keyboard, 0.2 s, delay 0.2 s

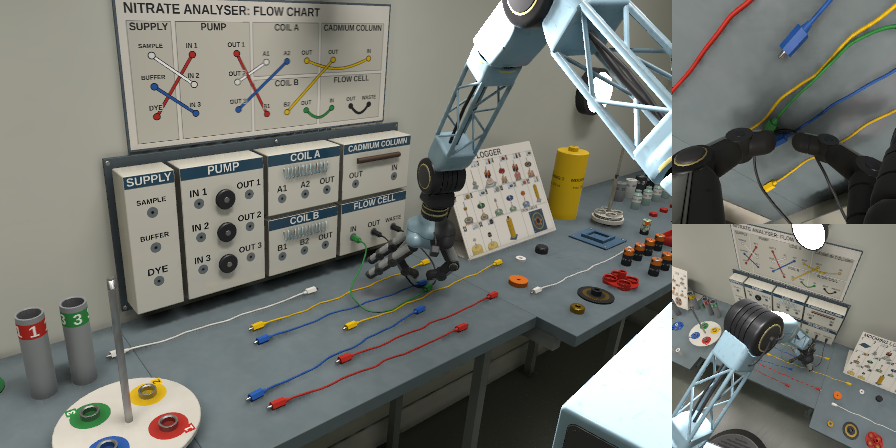R 229 607 1206, -4 98 18, -99 -5 10, 16, tips 0 -21 158, 30 125 157, 0 19 161, -30 125 157. Base. Camera 652, 1 37 93, 100 -3 0

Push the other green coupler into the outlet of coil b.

> f12
